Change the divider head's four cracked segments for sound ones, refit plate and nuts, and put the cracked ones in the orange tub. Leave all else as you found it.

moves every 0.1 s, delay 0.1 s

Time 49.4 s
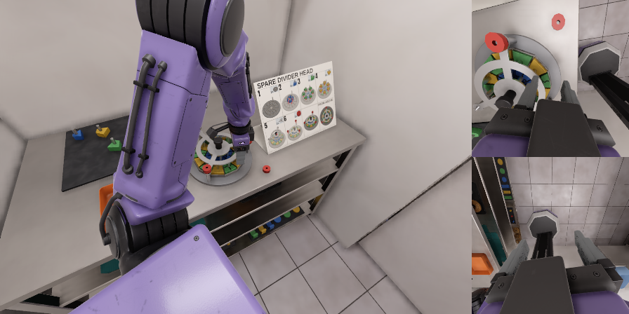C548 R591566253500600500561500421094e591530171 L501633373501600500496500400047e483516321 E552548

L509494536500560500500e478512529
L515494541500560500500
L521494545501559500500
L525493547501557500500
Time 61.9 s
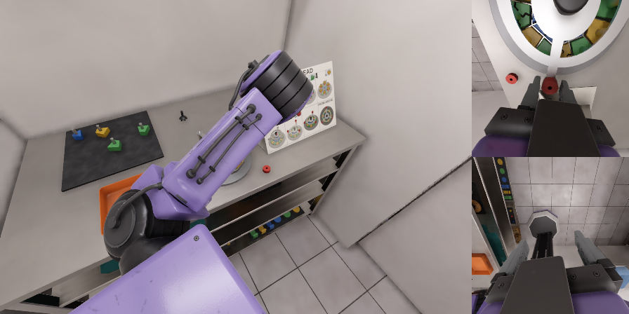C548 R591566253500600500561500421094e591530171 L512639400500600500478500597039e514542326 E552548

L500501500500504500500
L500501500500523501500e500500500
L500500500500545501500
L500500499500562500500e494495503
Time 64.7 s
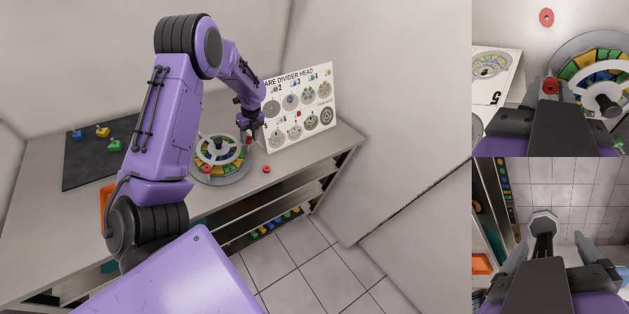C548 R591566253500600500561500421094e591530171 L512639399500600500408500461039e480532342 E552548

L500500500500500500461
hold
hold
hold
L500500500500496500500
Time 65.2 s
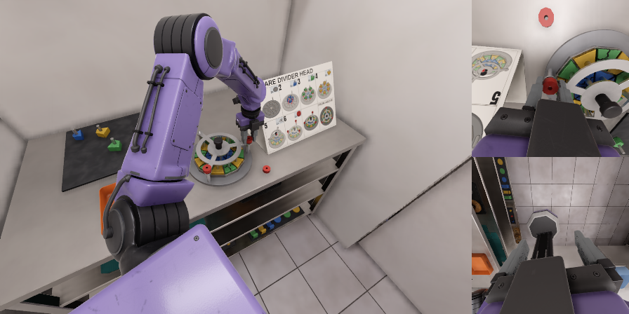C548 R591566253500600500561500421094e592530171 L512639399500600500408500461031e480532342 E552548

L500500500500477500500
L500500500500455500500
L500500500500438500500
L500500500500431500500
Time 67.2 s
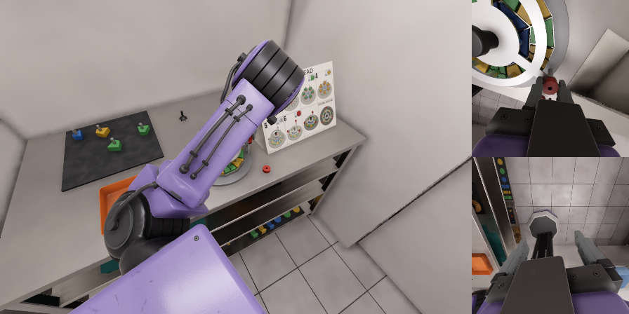C548 R591566253500600500561500421094e591530171 L512639399500600500557500582031e512540328 E552548

L500499500500429500500
L500499500500433500500
L501499500500452500500
L501499500500474500500
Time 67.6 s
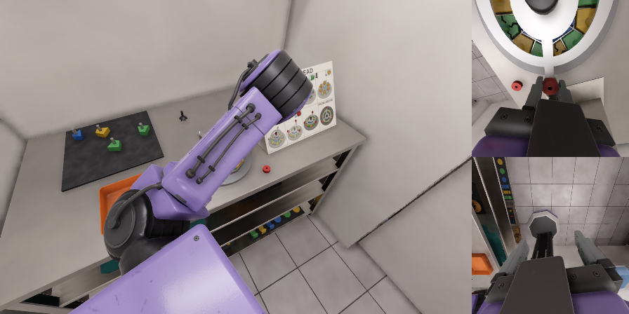C548 R591566253500600500561500421094e591530171 L512639399500600500486500599031e514543326 E552548

hold
hold
hold
hold
L500499500500501500510
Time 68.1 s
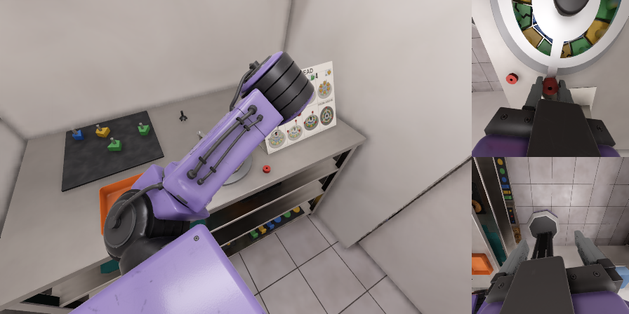C548 R591566253500600500561500421094e591530171 L512639399500600500477500597031e515543326 E552548

L500499500500501500508
hold
hold
L500501500500512500500e501501500
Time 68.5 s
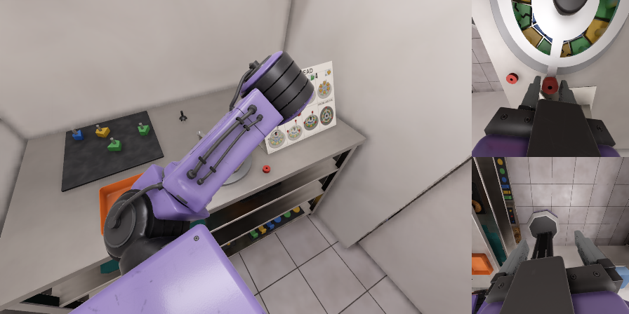C548 R591566253500600500561500421094e591530171 L512638400500600500478500598039e514543326 E552548

L500501500500534500500
L500500500500555500500
L500500500500566500500e492493504
L500500499500570500500
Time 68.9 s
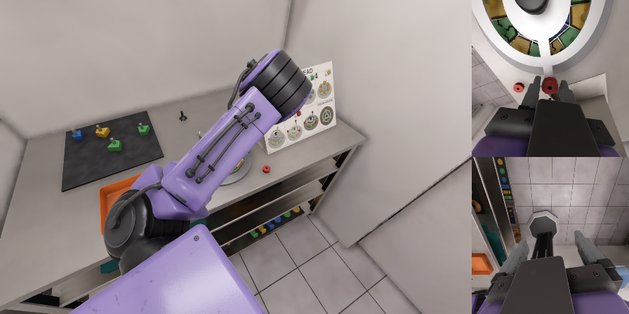C548 R591566253500600500561500421094e591530171 L512639400500600500528500596039e513541327 E552548

L500500499500571500500
L500499500500571500500e489492505
L500500500500571500500
L499500500500571500500
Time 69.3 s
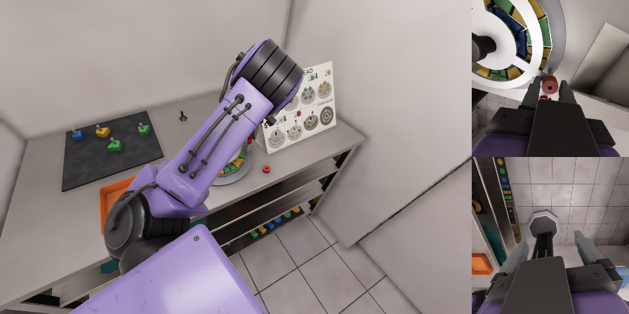C548 R591566253500600500561500421094e591530171 L512639400500600500589500545039e509539329 E552548

L500500500500571500500
L500499500500571500500e485492507
L500500500500571500500
L500500500500571500500
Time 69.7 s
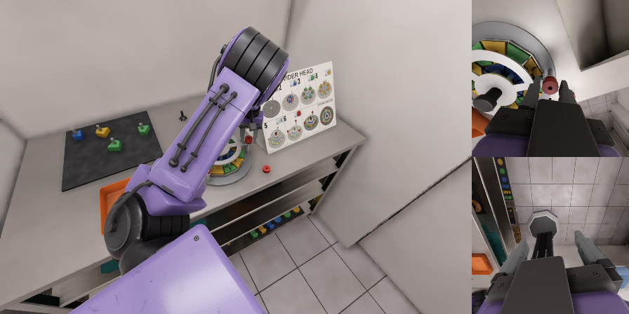C548 R591566253500600500561500421094e591530171 L512639399500600500594500465039e504536331 E552548

L500500500500570501500
L500499500500570500500
L500499500500571500500e480494508
L500499500500571500500
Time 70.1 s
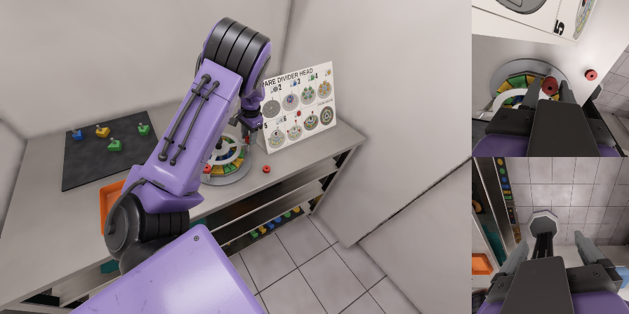C548 R591566253500600500561500421094e591530171 L512639400500600500538500407039e497533334 E552548

L500500500500571500500
L500500500501571500500
L500500500500571500500
L500500500500571500500
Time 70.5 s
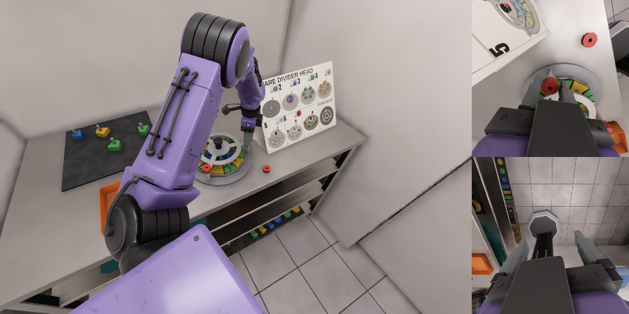C548 R591566253500600500561500421094e591530171 L512639400500600500457500410039e489532338 E552548

L500500500500570500500
L500500500500558500500e479500508
L500500500500536500500
hold
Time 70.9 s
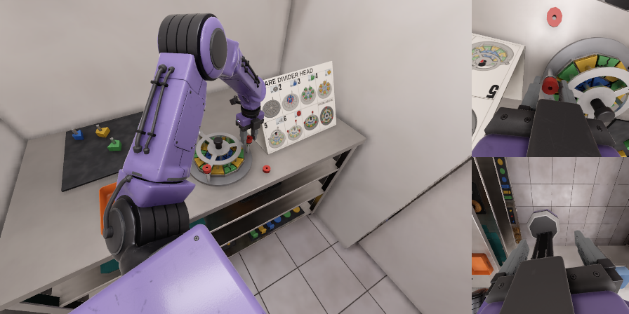C548 R591566253500600500561500421094e592530171 L512639400500600500409500458039e481532341 E552548

hold
hold
hold
L500499499500500500461
hold
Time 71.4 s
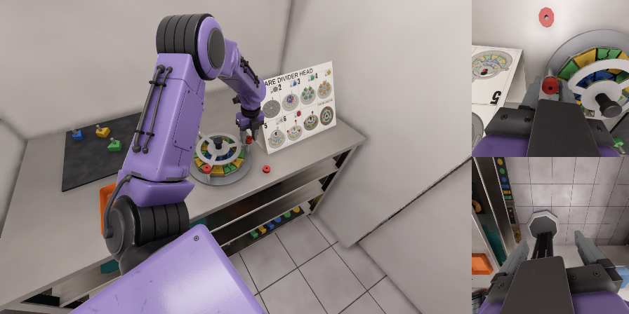C548 R591566253500600500561500421094e591530171 L512639400500600500408500461039e481532341 E552548

hold
hold
L500499500500488500500
L500499500500466500500
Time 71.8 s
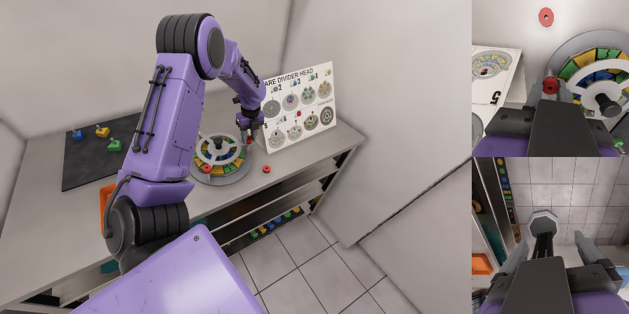C548 R591566253500600500561500421094e591530170 L512639399500600500408500461031e481532341 E552548

L500499500500445500500
L500499500500433500500
L500499500500430500500
L500499500501429500500e529502487
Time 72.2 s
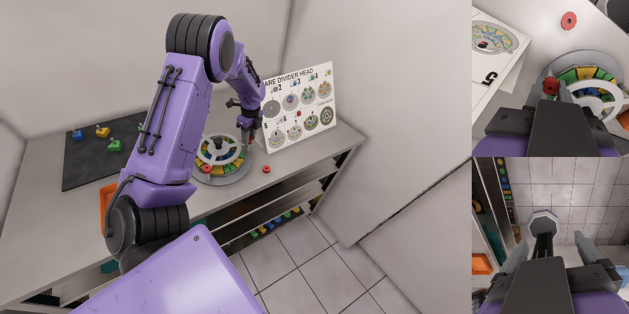C548 R591566253500600500561500421094e591530171 L512639399500600500447500416031e488532338 E552548

L500499500500429500500
L500499500500429500500
L500499500500430500500
L500499500500430500500
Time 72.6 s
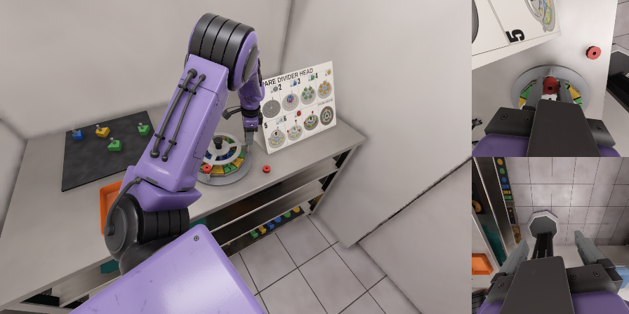C548 R591566253500600500561500421094e591530171 L512639399500600500526500403031e497533334 E552548

L500499500500429500500e524508489
L500499500500429500500
L500499500500429500500
L500499500500429500500
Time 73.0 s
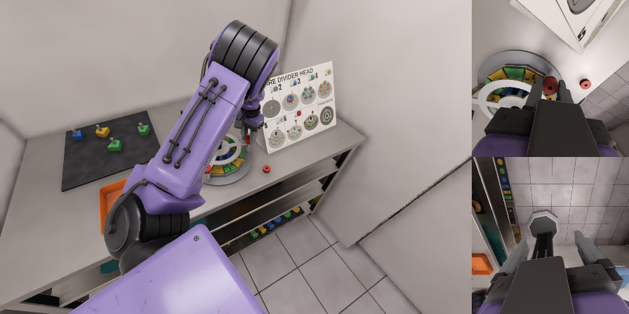C548 R591566253500600500561500421094e591530171 L512639399500600500583500445031e502535331 E552548

L500499500500429500500
L500499500500429500500e517510493
L500499500500430500500
L500499500500429500500
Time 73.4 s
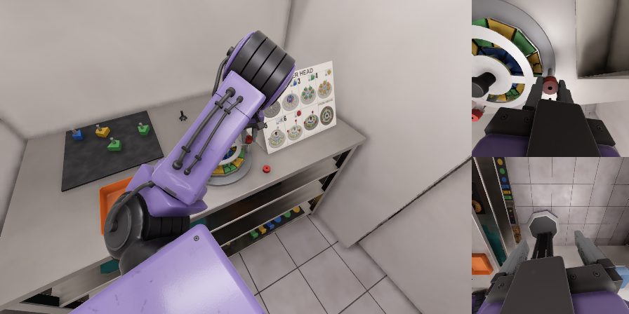C548 R591566253500600500561500421094e591530171 L512639399500600500594500533031e509538328 E552548

L500499500500429500500
L500499500500429500500e512510495
L500499500500429500500
L500499500500429500500
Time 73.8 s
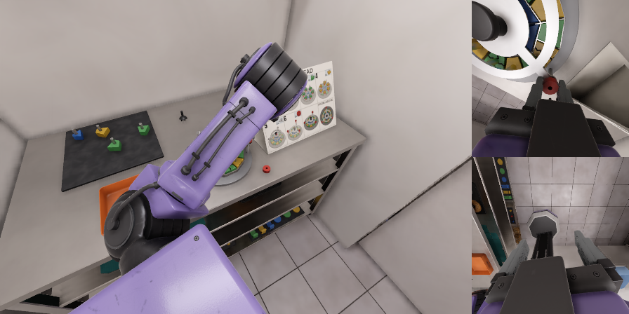C548 R591566253500600500561500421094e591530171 L512638399500600500540500592031e513541327 E552548

L500499500500442500500
L500499500500464500500
L500499500500484500500
hold
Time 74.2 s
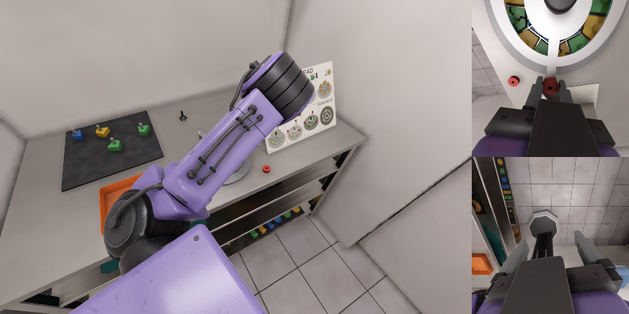C548 R591566253500600500561500421094e591530171 L512638399500600500480500598031e515543326 E552548

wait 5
L500498500
hold
hold
L500498500500500500510
L500498500500500500509
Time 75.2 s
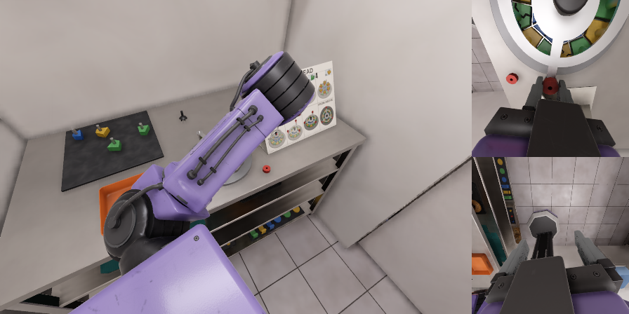C548 R591566253500600500561500421094e591530171 L512638399500600500478500598036e515543326 E552548

hold
hold
L500501500500512500500e501501500
L500501500500534500500
